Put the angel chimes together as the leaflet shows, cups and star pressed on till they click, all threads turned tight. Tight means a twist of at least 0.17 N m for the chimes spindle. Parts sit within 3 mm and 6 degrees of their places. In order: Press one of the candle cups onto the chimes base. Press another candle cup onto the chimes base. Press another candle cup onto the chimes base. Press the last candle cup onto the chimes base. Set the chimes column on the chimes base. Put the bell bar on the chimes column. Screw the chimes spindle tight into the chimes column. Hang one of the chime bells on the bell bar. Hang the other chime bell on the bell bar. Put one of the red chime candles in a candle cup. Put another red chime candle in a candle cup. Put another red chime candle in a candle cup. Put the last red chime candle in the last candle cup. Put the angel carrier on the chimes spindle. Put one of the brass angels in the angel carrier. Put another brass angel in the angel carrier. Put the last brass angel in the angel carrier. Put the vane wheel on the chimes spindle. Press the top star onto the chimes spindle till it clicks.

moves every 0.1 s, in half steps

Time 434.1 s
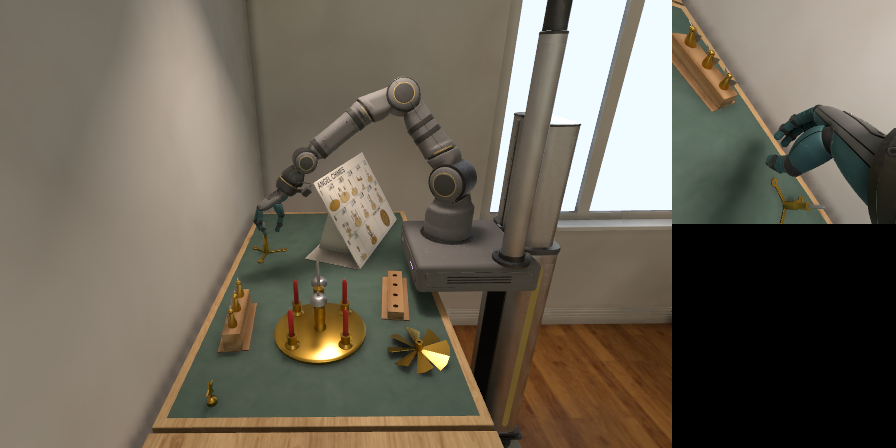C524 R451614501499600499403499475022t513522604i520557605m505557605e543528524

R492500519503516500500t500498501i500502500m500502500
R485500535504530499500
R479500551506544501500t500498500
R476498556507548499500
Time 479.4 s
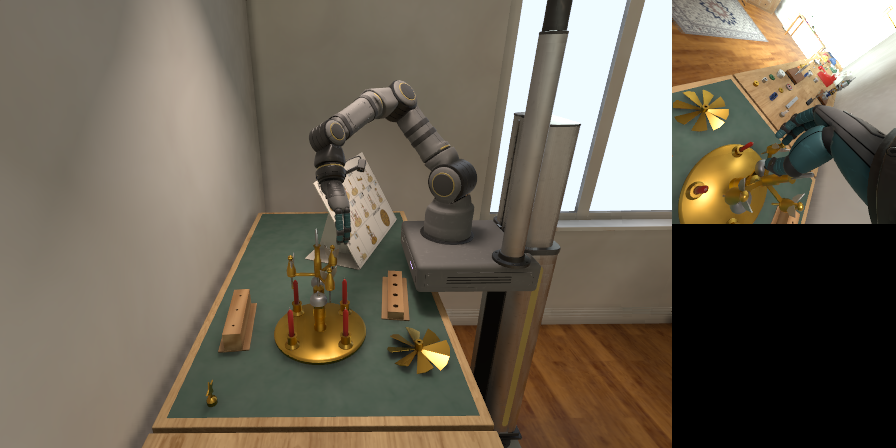C524 R500589439500600500511500401030t512518605i520560605m505560605e541530526

R491432502500544500500
R483434501500546500500
R472438500498548501500
R459444500498548501500
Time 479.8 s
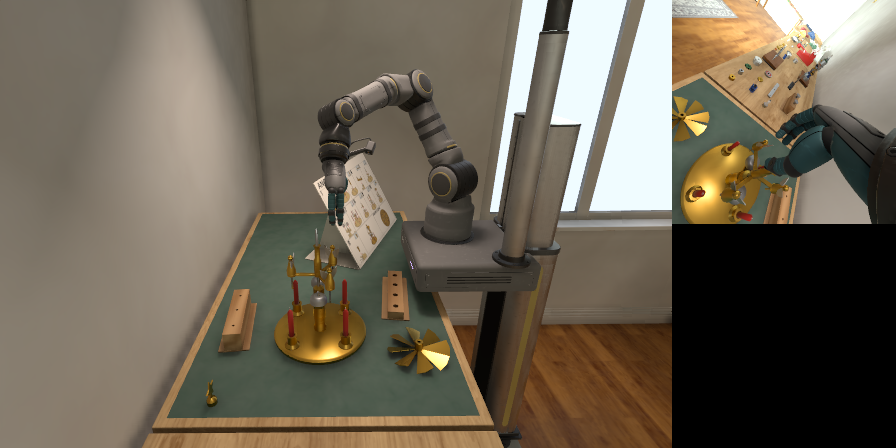C524 R498578439500600501486501401030t512518605i520560605m505560605e550524523

R447454502500548500500
R437470502500546500500
R432482502500546500500
R430498500498548501500
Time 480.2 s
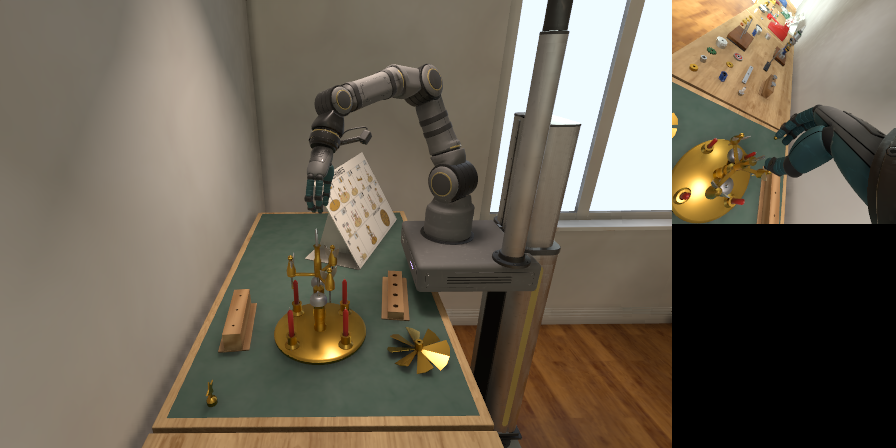C524 R489572439500600501460501408030t512518605i520560605m505560605e554520517

R432510502498548501500
R437526502500548500500
R443538503500548500500
R454550501500548500500
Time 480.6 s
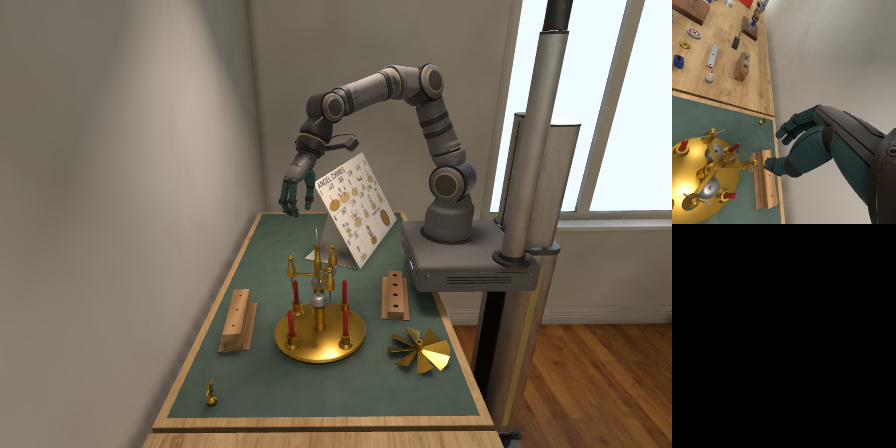C524 R478575439501600500437501423030t512518605i520560605m505560605e552520511

R466560502500548503500
R476566502500546503500
R484568503500546503500
R490568500500546500500
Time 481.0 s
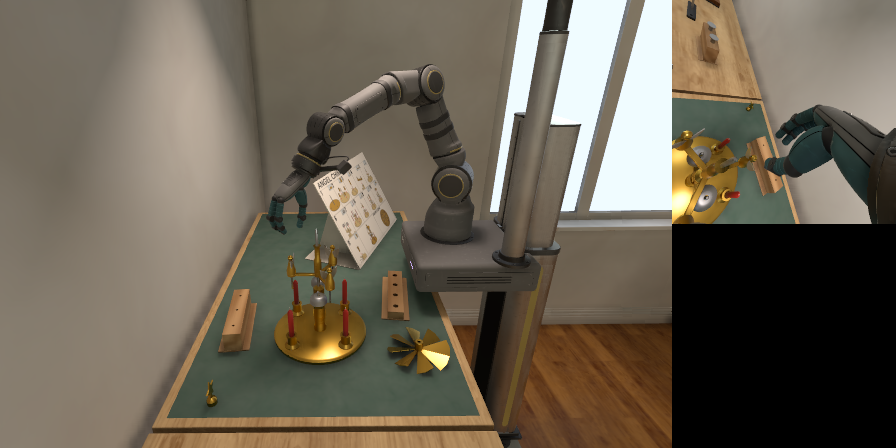C524 R474586439500600500418500442030t512518605i520560605m505560605e552520505

R494568502500546500500
R498560501500540500500
R498548501498534501500
R498530501498522501500
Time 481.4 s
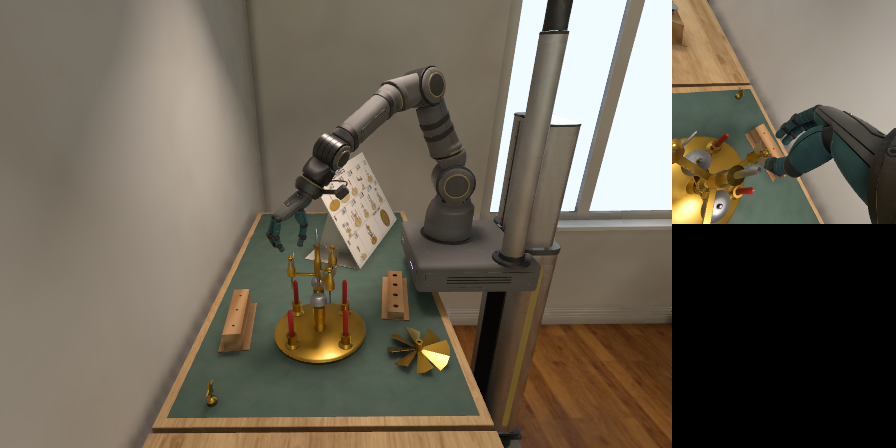C524 R473596439500600500407500463030t512518605i520560605m505560605e551520500

hold
hold
hold
hold
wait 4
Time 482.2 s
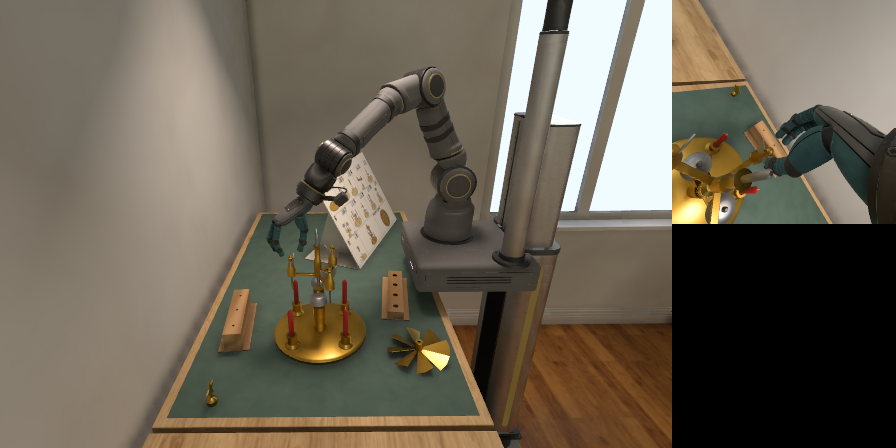C524 R473598439500600500405500468030t512518605i520560605m505560605e551521498

R500518503
R500536503
R500550503
R500552503t500504500i500497500m500497500
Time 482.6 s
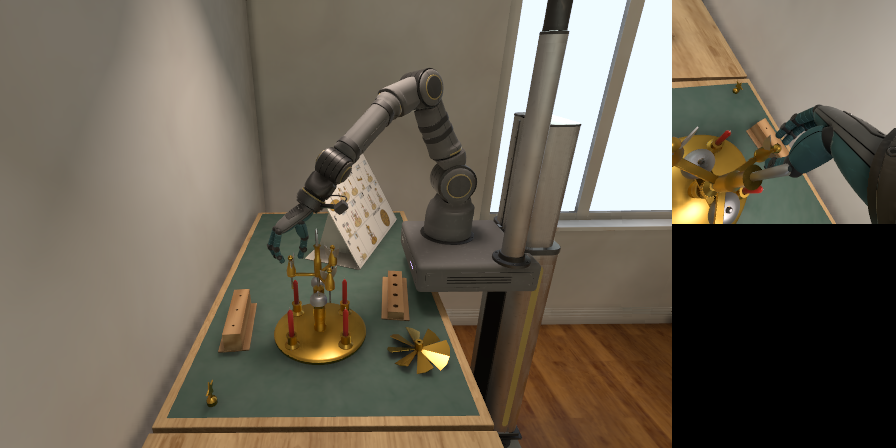C524 R473603439500600500405500468029t512518605i520560605m505560605e549521498

R500546503t500506500i500495500m500495500
R500534503t500506500i500495500
R501520502t500505500i500495500m500495500
Rt500505500i500495500m500495500
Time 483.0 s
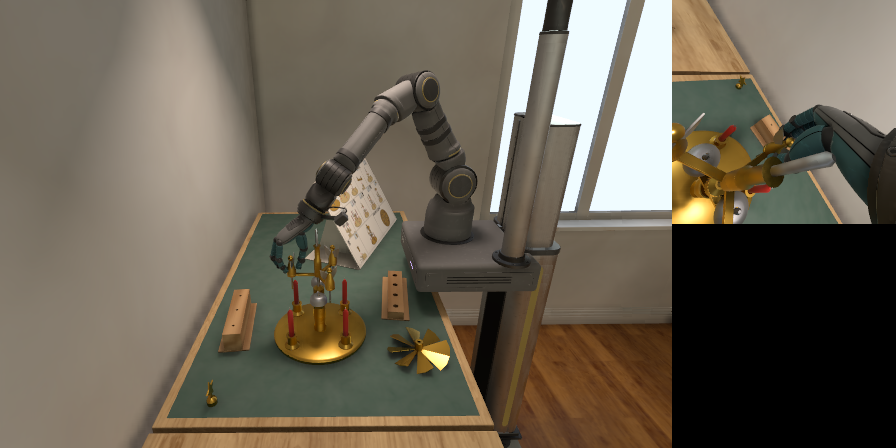C524 R473609439500600500405500468017t513525605i520554605m505554605e547523496

Rt500505500i500495500m500495500
Rt500501500i500498500m500495500
Rt500504498i500498499m500499499
R498500501t501508497i500497498m500498498
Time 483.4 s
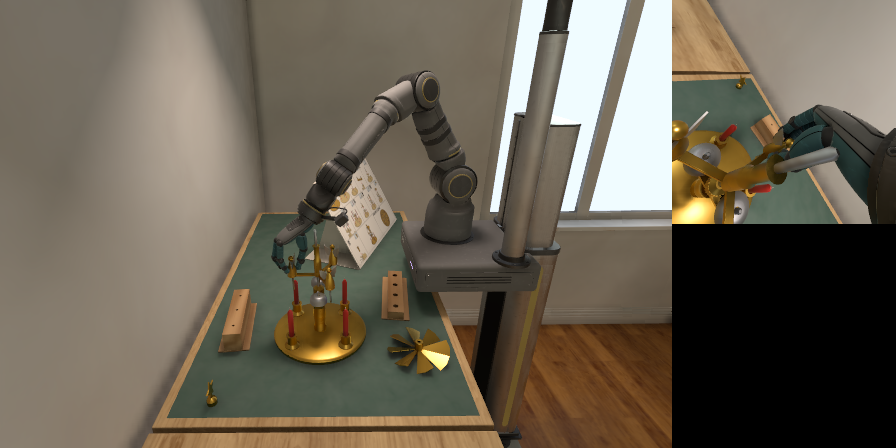C524 R473609439500600500405500468014t512526605i520552605m505552605e547523496

Rt501512497i499495499m500497498
Rt501510497i499495499
R498498501500494500500m500495498
R500498503500486500500
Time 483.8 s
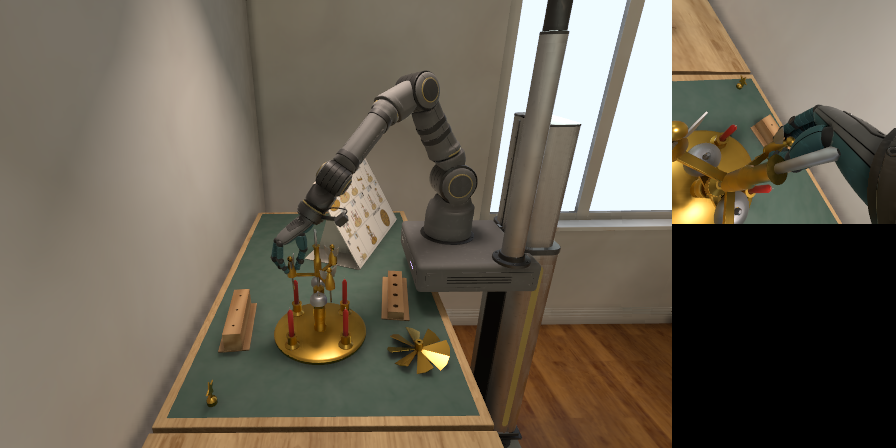C524 R473609439500600500406500466012t513528604i520552606m505552605e547523496

R500498503500482500500
R500500503t501510497i499494498
Rt500505499i500497499m500497499
Rt500500501i500501500m499500500
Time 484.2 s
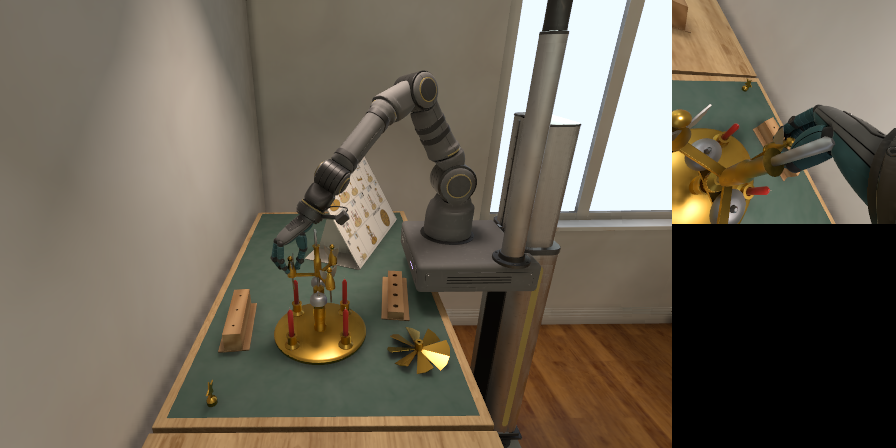C524 R473609439500600500408500460013t512527604i520552605m505552605e546523498

Rt500499500m500501500
Rt500499499i500502500m500502500
Rt500498499i500502500m500503500
Rt500497500i500503500m500503500
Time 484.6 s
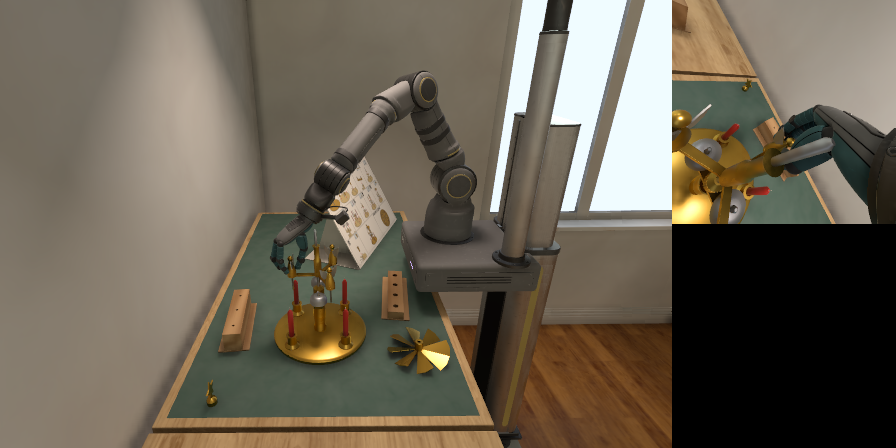C524 R473609439500600500408500460017t512525604i520555606m505555605e546523498

Rt500493500i500507500m500506500
hold
Ri500504500
Ri500501500
hold
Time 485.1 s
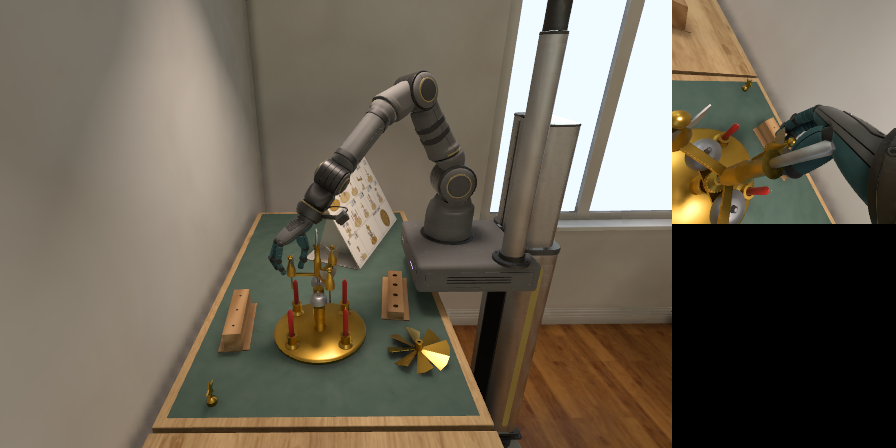C524 R473609439500600500408500460029t512519604i520561606m505560605e546523498

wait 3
R498482501
R498462501500498500500
R498438501500496500500
R500426500500492500500
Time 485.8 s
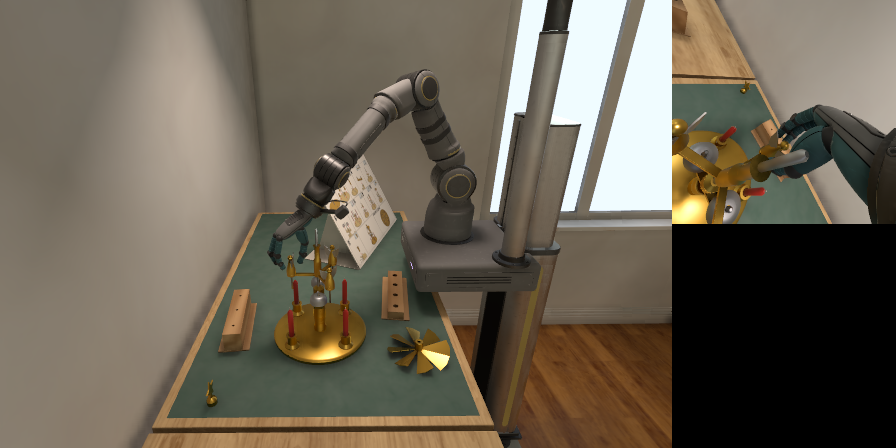C524 R473605439500600500409500459029t512519604i520561606m505560605e548522499

R495432488500480500500
R490446475502468499500
R483468460502458499500e452524526
R478484454500454500500
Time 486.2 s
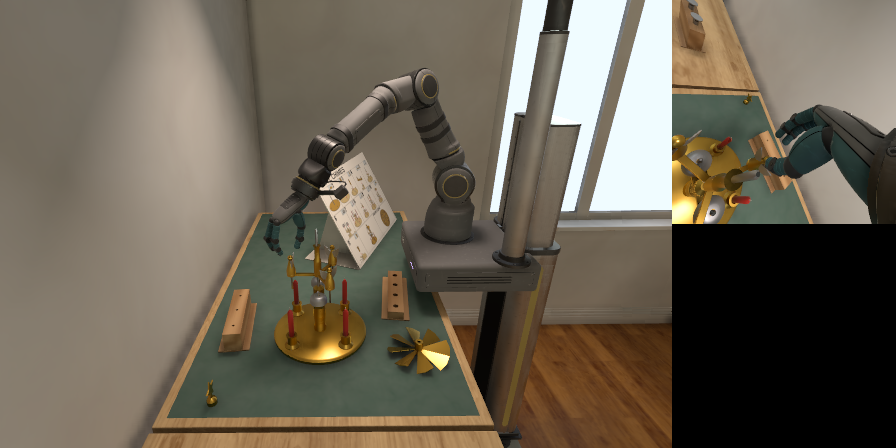C524 R472595436500600501416500446029t512519604i520561606m505560605e546522502

R478500454497454500500
R480512460497456500500
R488514473497470500500
hold
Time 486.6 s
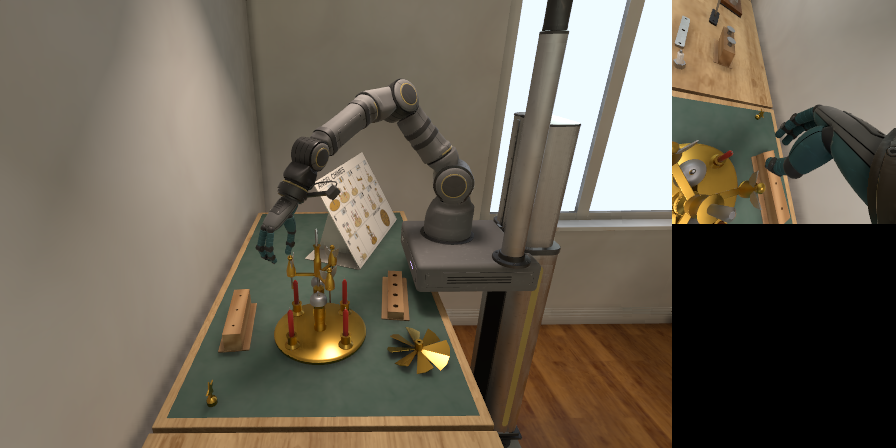C524 R468596428500600500431500427029t512519604i520561606m505560605e536529505

R497502497500494500500
hold
hold
hold
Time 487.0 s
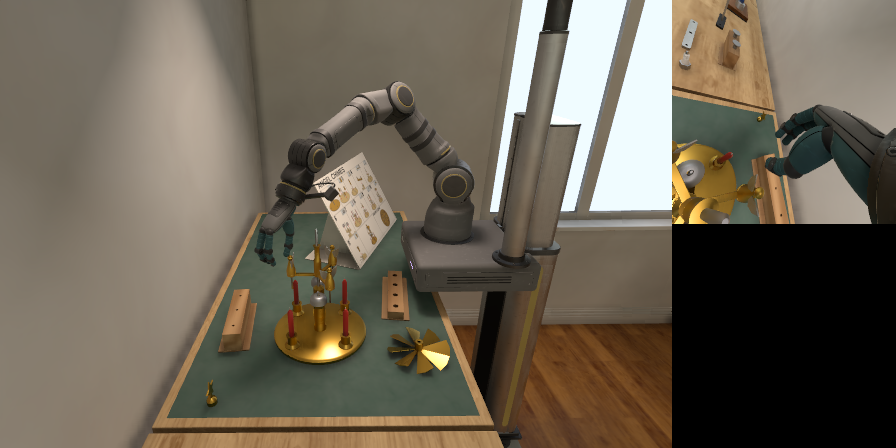C524 R468596428500600500433500426029t512519604i520561606m505560605e535530506

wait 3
R519504485500502500500
R536510465500504500500
R560520441500508500500
R575526428500510500500
